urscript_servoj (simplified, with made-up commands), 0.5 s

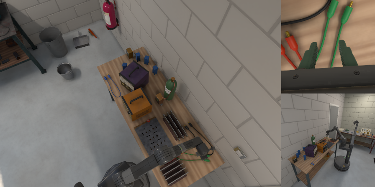R joints 16 53 61 -5 56 9, 674 -264 98, 14 -12 -98, -39 -92 5, 40. Torso joints 490. Base. Camera 142 -161 1793, 28 35 -90, 76 -65 -2
servoj([0.2836, 0.9267, 1.0726, -0.0888, 0.9708, 0.1608])
rq_move(162)
set_torso([0.490])
set_base([0.000, 0.000, 0.0000])

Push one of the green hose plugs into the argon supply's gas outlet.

servoj([0.3662, 1.1159, 0.7677, -0.0485, 1.1548, 0.3657])
rq_move(178)
